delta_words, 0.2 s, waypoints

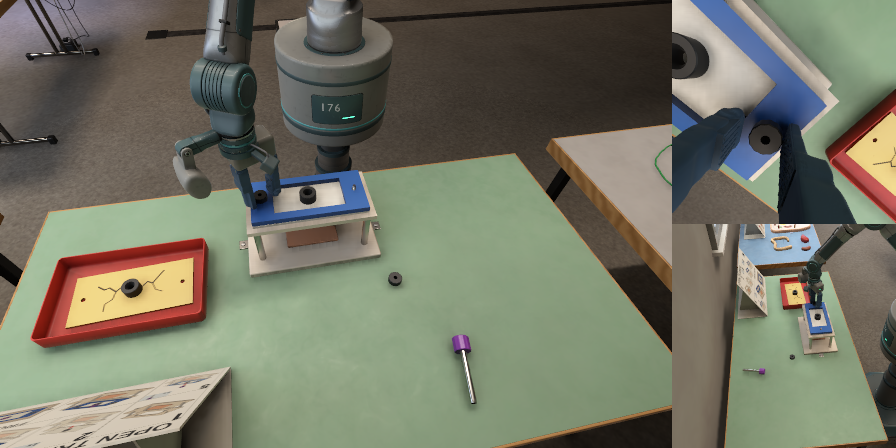R -165 538 508, 0 100 0, -79 0 -61, 39. Base. Camera 695, 1 77 64, 100 -1 0

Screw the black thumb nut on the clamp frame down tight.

R right 7 near 5 tipnear 1 ccw 30 B501501500
